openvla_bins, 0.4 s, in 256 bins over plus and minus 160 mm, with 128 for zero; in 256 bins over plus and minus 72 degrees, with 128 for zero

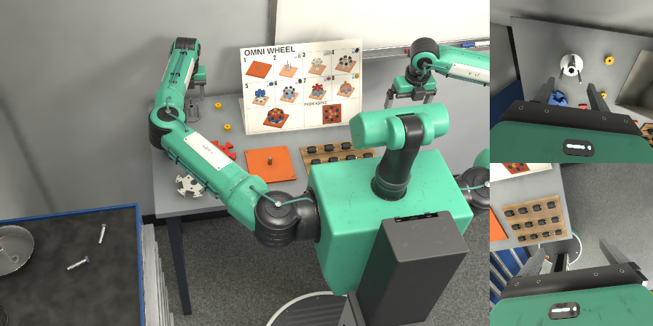R 485 -160 1600, -1 65 76, 99 -12 11, 110. L -187 -228 1841, -1 65 76, 99 -8 8, 66. Base. Camera 1362, 1 -65 -76

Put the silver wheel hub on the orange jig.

128 128 128 128 128 128 255 126 138 140 128 128 128 152 128 128 128
